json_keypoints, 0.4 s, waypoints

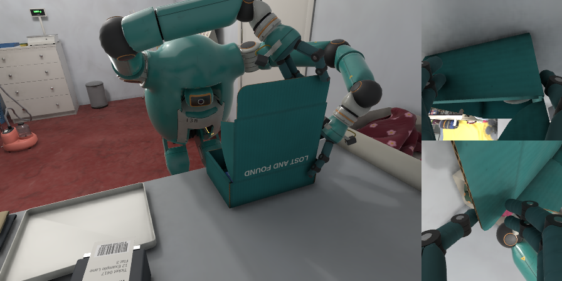R 600 133 1087, 54 49 -68, -79 1 -61, 30, tips 0 -23 146, 12 24 147, -12 23 147. L 546 182 836, -20 -52 -83, 93 -36 0, 116, tips 0 68 146, 12 -66 146, -12 -66 147. Base. Camera 1058 -284 1238, -84 29 -46, 34 94 -4
{"right": {"points": [535.4, 73.4, 1169.3, 619.3, 132.5, 1102.5, 580.2, 133.0, 1072.1], "thumb": [0.0, -23.2, 145.7], "index": [11.5, 23.7, 146.6], "middle": [-11.5, 23.2, 146.6]}, "left": {"points": [570.6, 245.2, 934.9, 609.6, 157.4, 835.8, 482.6, 207.2, 835.6], "thumb": [0.0, 67.7, 145.7], "index": [11.5, -66.1, 146.3], "middle": [-11.5, -65.6, 146.8]}, "base": [0.0, 0.0, 0.000]}

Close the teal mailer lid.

{"right": {"points": [535.3, 73.5, 1169.5, 613.3, 132.7, 1098.0, 586.0, 133.0, 1076.9], "thumb": [0.0, -14.9, 145.7], "index": [11.5, 15.8, 146.6], "middle": [-11.5, 15.3, 146.6]}, "left": {"points": [570.6, 245.2, 934.9, 609.5, 157.4, 835.9, 482.7, 207.1, 835.7], "thumb": [0.0, 67.6, 145.7], "index": [11.5, -66.2, 146.3], "middle": [-11.5, -66.0, 146.8]}, "base": [0.0, -0.1, 0.000]}
